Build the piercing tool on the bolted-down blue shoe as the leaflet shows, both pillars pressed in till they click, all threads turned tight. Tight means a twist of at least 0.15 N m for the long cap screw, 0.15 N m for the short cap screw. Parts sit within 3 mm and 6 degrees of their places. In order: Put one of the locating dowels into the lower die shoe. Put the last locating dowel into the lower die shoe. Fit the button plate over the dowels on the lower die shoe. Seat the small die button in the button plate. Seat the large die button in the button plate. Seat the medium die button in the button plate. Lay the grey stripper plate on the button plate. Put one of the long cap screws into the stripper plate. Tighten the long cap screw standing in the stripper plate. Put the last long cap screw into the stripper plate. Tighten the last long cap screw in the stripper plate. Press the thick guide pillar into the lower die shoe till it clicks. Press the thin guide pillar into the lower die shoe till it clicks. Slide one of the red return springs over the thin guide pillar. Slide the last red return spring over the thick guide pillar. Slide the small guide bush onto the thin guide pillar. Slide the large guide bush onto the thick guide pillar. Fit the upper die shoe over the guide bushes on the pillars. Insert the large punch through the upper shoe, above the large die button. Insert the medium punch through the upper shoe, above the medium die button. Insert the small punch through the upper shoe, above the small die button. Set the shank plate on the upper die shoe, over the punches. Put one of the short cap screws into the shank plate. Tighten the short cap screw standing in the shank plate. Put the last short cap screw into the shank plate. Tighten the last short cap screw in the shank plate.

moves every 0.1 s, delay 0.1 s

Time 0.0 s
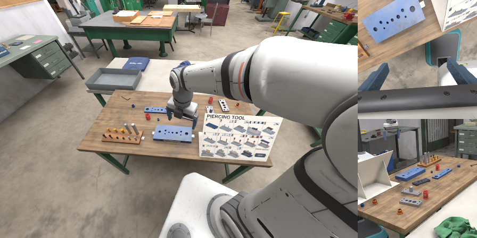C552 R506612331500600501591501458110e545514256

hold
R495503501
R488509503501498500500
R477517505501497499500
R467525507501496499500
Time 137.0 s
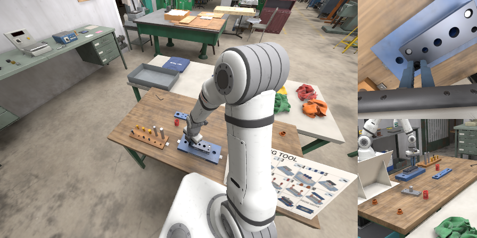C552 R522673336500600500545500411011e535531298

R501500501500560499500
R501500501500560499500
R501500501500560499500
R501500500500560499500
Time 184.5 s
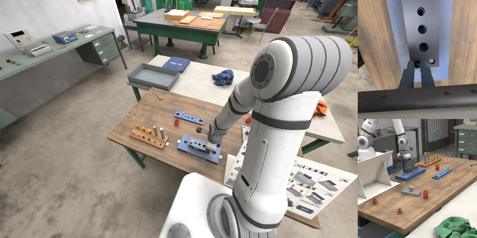C552 R549673325500600500558500581011e550527295

R499500502500560500500
R499500502500560499500
R499500502501560499500
R500500502501560499500
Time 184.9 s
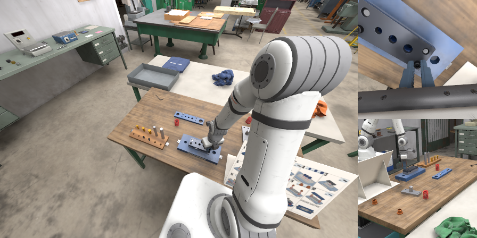C552 R549673325500600499600500506011e550527295

R500500502501560500500
R500500502501560500500
R500500502501560499500
R500500502500560499500
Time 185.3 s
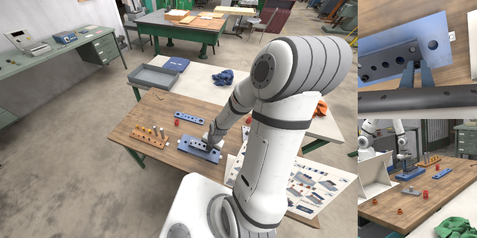C552 R549673325500600500568500427011e550527295

R501500502500560499500
R501500502500560499500
R501500502501560499500
R501500501501560499500
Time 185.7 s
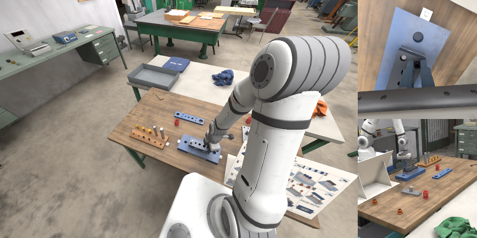C552 R549673325500600500486500401011e550527295

R501500501500560499500
R501500501500560499500
R501500501500560499500
R501500501500550499500
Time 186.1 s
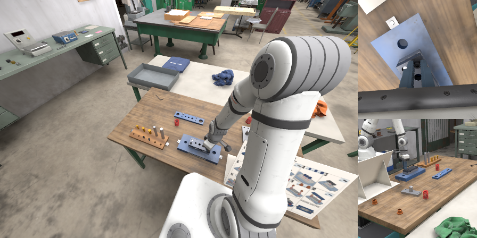C552 R549674325500600500414499448011e550527295

R500500500501528499500
hold
hold
R500499500500500500510
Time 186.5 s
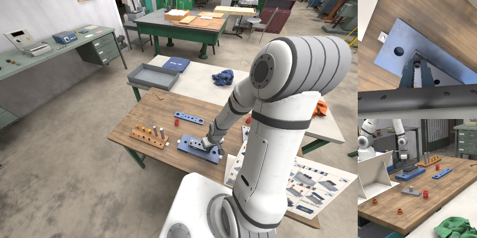C552 R549674325500600500404500471011e550527295

hold
hold
R500500500
R500500500500498500500
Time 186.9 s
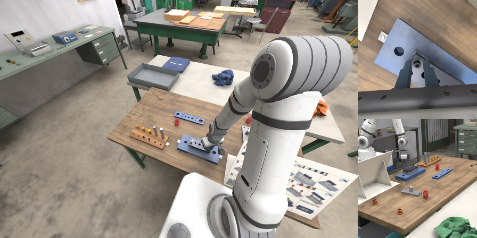C552 R549673325500600500404500471021e550527294

R500500500500480500500
R500500500500457500500
R500500500500444500500
R500500500500440500500
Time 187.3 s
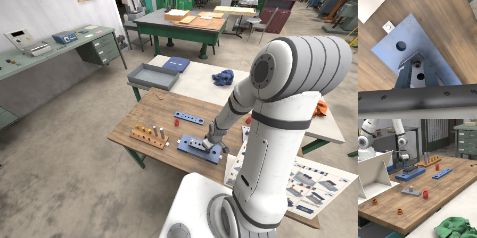C552 R549673326500600500432501427021e550527295

R500500500500440501500
R500500500499440501500
R500500500500440500500
R500500500500440500500
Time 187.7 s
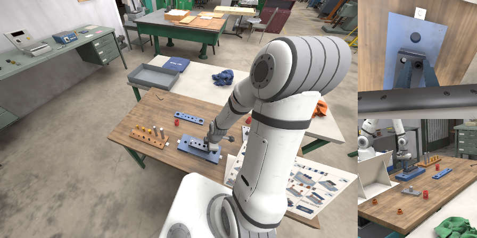C552 R549674326500600500514500401021e550527295

R500499499500440500500
R500499500500440501500
R500500500500440501500
R500500500500440500500
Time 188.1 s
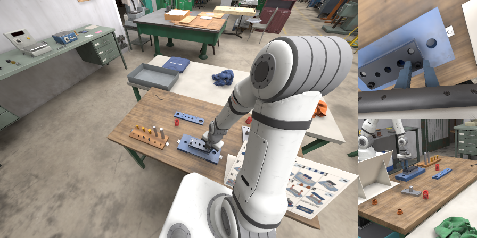C552 R549673326500600501585501448021e550527295

R500500500500440500500
R500500500500440500500
R501500500500440500500
R500500500500440500500
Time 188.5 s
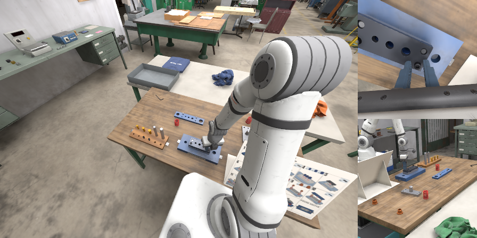C552 R549673325500600501594500533021e550527295

R500500500499441500500
R500500500499441500500
R500500500500440501500
R500499500500440501500
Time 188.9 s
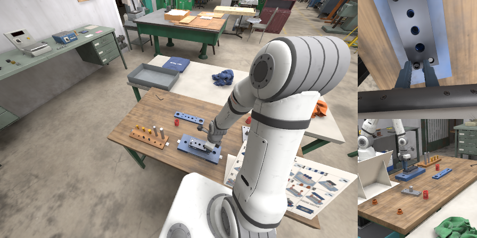C552 R549674326500600500534500594021e550527295

R500499499500440501500
R500500500500440500500
R500500500500440500500
R500500500500440501500
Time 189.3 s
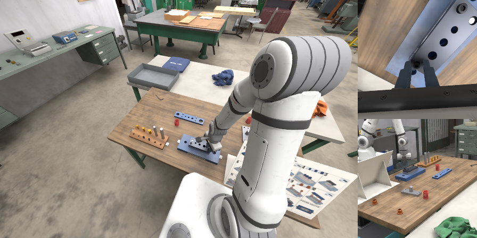C552 R549673326500600500449500586021e550527295

R500500500500440501500
R500500500500442501479
R500500500500460500500
R500500500500483500500
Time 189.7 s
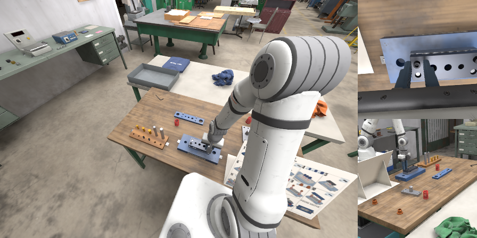C552 R549673326500600500403500526019e550527295

hold
hold
hold
R500499500500502500500
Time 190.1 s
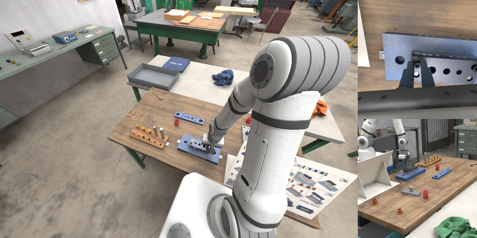C552 R549674326500600500403500522012e550527295

R500499500500520500500
R500500500501544500500
R499500500501557499500
R499500500500559499500
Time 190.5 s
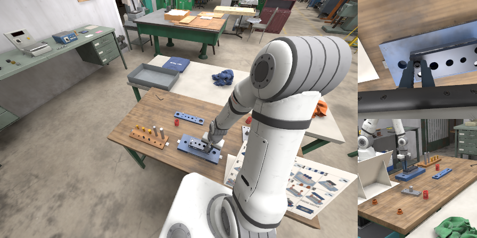C552 R549674326500600500428500569012e550527295

R499500500500559500500
R499500500500560500500
R498500501500560500500
R498500501500560500500
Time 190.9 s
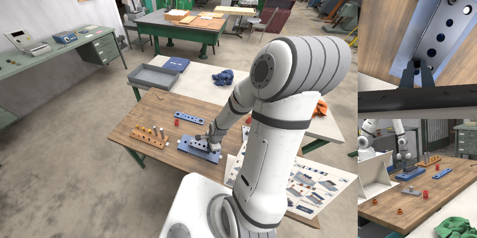C552 R549674325500600500507500600012e550527295

R498500501500560500500
R499500502501560500500
R499500502501560500500
R499500502500560500500
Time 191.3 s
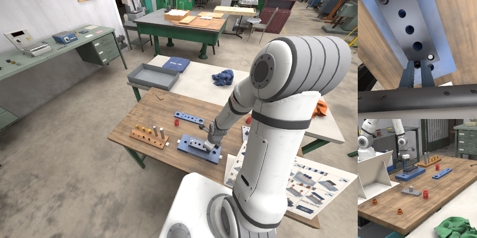C552 R549674325500600500582500558012e550527295

R499500502500560500500
R499500502501560499500
R500500502501560499500
R500500502501560500500
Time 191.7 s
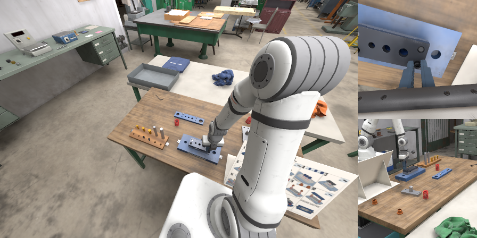C552 R549674325500600500596500473012e550527295

R500500502500560500500
R500500502500560499500
R501500502500560499500
R501500502501560499500
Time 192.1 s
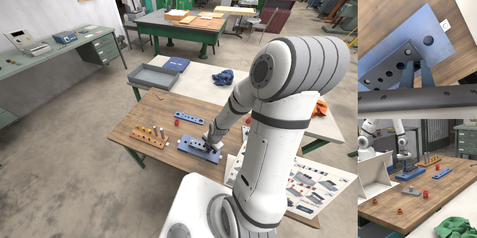C552 R549674325500600499540500408012e550527295

R501500502501560499500
R501500501500559499500
R501500501500560499500
R501500501500560499500
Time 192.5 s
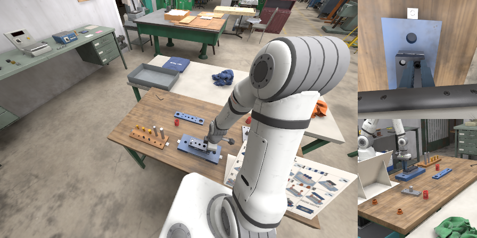C552 R549674325500600500454500411012e550527295

R501500501500560499500
R501499501500558499500
R500499500500540499500
R500499500501517499500
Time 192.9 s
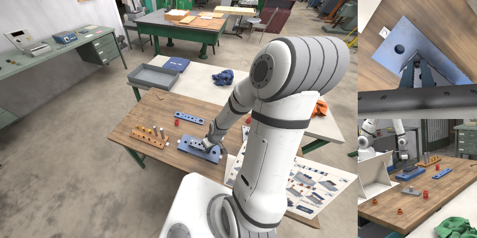C552 R549674325500600500405500468012e550527295

hold
R500499500500500500500
hold
hold
hold
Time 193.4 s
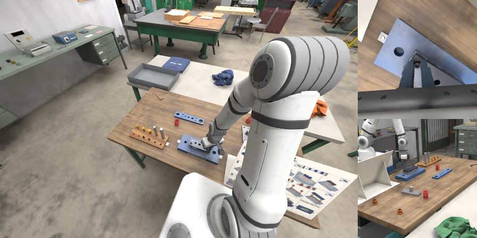C552 R549674325500600500404500471012e550527295

hold
hold
hold
R500498500
hold
hold
R500498500500500500510
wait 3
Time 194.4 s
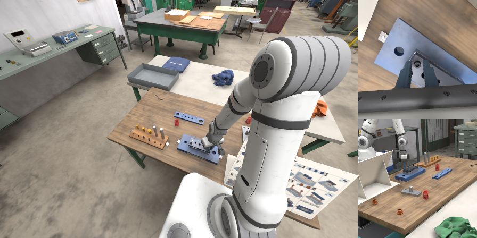C552 R549673326500600500404500471022e550527295

R500500500500491500500
R500500500500470500500
R500499500500453501500
R500499500500446501500
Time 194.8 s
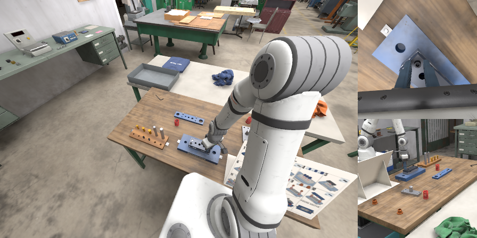C552 R549673326500600500422500437022e550527294

R500500500500444500500
R500500500500444500500
R500500500500444501500
R501499500500444501500
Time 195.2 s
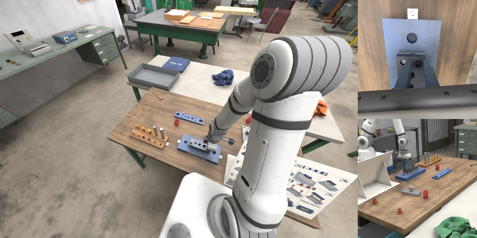C552 R549673326500600500494500400022e550527294

R500500499500445500500
R500500499500445500500
R500500500500444500500
R500500500500444500500
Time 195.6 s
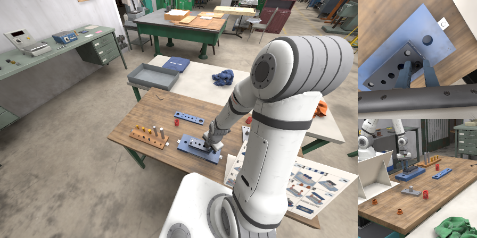C552 R549673325500600501569500427022e550527294

R500500500500444500500
R500500500499444500500
R500499500499444501500
R500499500500445501500
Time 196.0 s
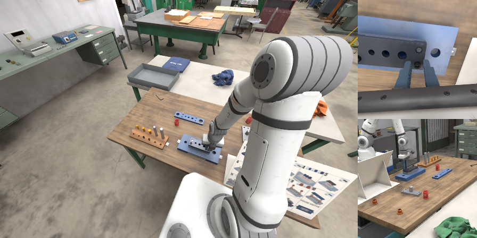C552 R549673325500600500600500502022e550527294

R500500500500445500500
R500500500500444500500
R500500500500444501500
R500500500500444501500
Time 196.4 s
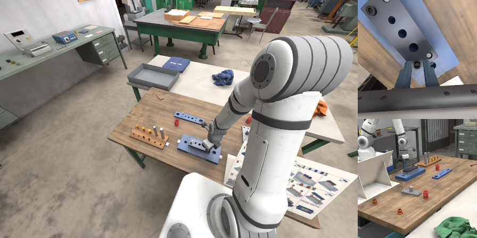C552 R549673325500600500567500574022e550527294

R500500500500444500500
R500500500500444500500
R500500500500445500500
R500499500500445501500
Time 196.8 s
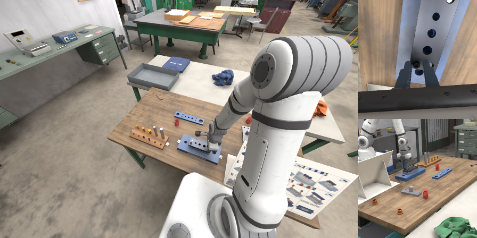C552 R549673326500600500491500600022e550527294

R500499500500444501500
R500500500500444500500
R500500499500444500500
R500500500500444501500
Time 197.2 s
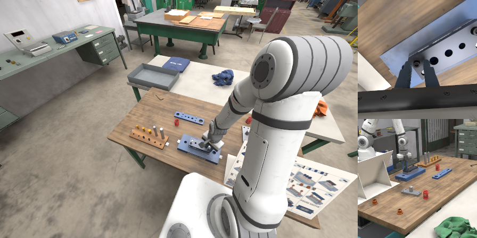C552 R549673325500600500421500561022e550527294

R500500500500453501478
R500500500500474500500
hold
hold
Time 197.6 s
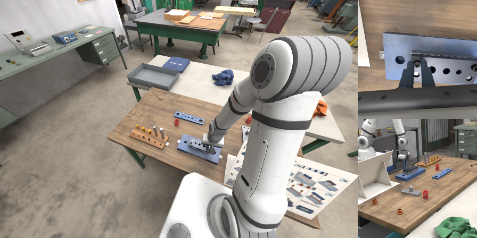C552 R549673325500600500402500521011e550527294

R500500500500510500500
R500500500500532500500
R500500500500551500500
R499500500500559500500
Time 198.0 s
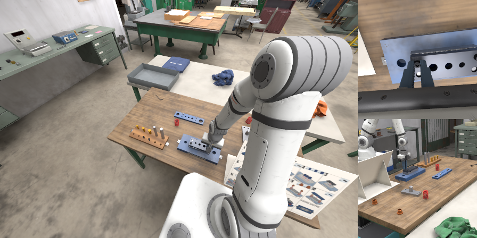C552 R549673325500600500419500559010e550527295

R499500500500560499500
R499500501500560499500
R499500501500560499500
R499500501501560500500
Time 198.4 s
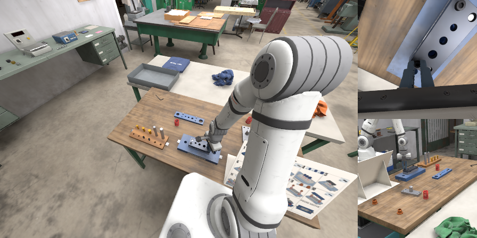C552 R549673325500600500495500600010e550527295

R499500501501560500500
R499500501500560500500
R499500502500560499500
R499500502500560499500
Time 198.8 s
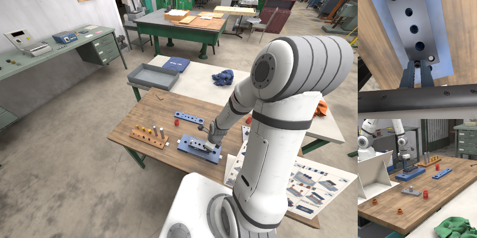C552 R549673325500600500574500567010e550527295

R499500502501560500500
R499500502501560500500
R500500502501559500500
R500500502501560499500
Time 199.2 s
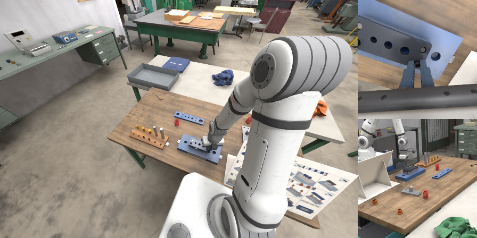C552 R549673325500600500599500485010e550527295

R500500502500560499500
R500500502500560499500
R501500502501560499500
R501500502501560499500
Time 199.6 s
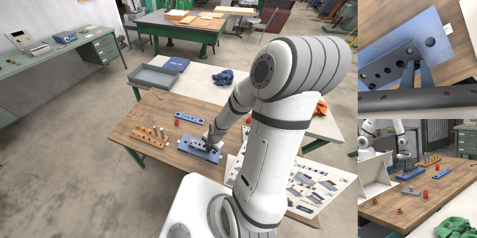C552 R549673325500600500551500414010e550527295

R501500502501560499500
R501500502500560499500
R501500501500560499500
R501500501501560499500
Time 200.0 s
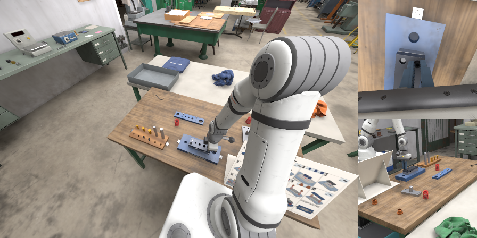C552 R549673325500600500465500406010e550527295

R501500501501560499500
R501500501500560499500
R501500501500551500500
R501500500500528500500
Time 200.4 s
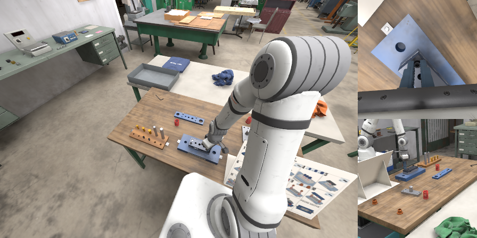C552 R549674325500600500407500463010e550527295

hold
hold
R500500500500500499511
hold
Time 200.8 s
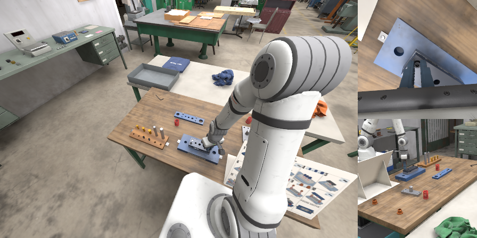C552 R549674325500600500404500471010e550527295

R500500500500499500500
hold
R500499500500498500500
R500499500500480500500
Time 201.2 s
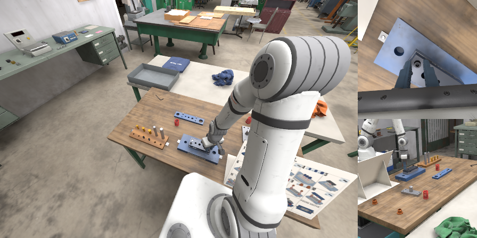C552 R549673325500600500405500469021e550527295

R500500500500457500500
R500500500500444501500
R500500500500441501500
R500500500500441501500
